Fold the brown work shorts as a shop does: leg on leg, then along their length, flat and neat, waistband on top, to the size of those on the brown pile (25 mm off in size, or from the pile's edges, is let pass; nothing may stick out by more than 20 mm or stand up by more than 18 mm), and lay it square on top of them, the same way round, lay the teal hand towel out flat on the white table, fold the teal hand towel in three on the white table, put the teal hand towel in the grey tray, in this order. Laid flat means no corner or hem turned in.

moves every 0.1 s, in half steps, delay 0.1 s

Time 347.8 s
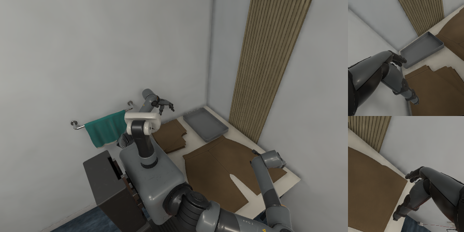C540 R628722386500600500584500554096t517487622i529606623m506607625r482607621e579669288 L475693494500600500419500441096t517513622i529394623m506393625r482393621e408706439

B532500500
B516500500
hold
hold
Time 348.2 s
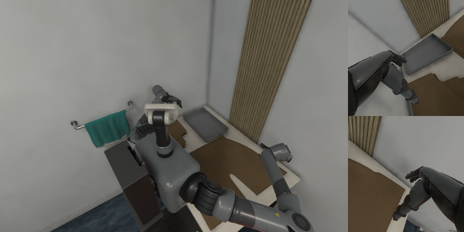C540 R638722393500600500584500554096t517487622i529606623m506607625r482607621e586669293 L485694501500600499419500441096t517513622i529394623m506393625r482393621e415706444

hold
hold
hold
hold
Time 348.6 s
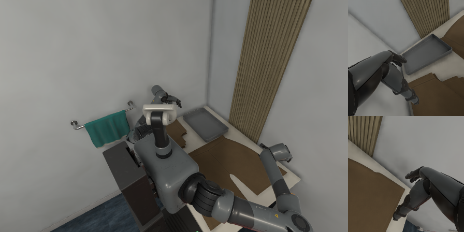C540 R637721392500600500584500554096t517487622i529606623m506607625r482607621e586669293 L484693500500600500419500441096t517513622i529394623m506393625r482393621e415706444

hold
hold
hold
R504502502t500501501i500499501m500498500r500498500 L517502493t500499500i500501500m500502500r500502500
